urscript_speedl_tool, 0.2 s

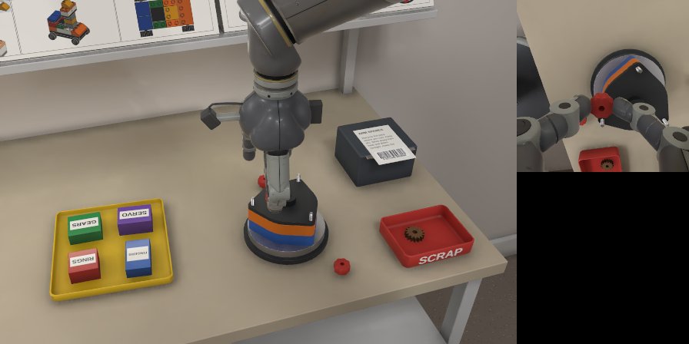R 25 568 687, 1 100 0, -9 0 100, 20, tips 0 -24 176, 30 101 173, 0 19 178, -30 101 173. Base. Camera 1514, 0 61 79, 100 0 0

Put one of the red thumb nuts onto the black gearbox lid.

speedl(in_tool([0.035, 0.061, 0.011, -0.01, 0.04, -1.84]), a=5)
rq_move(246)
set_thumb([0.000, 0.000, 0.000])
set_index([0.000, 0.000, 0.000])
set_middle([0.000, 0.000, 0.000])
set_ring([0.000, 0.000, 0.000])
set_base([0.000, 0.000, 0.00])
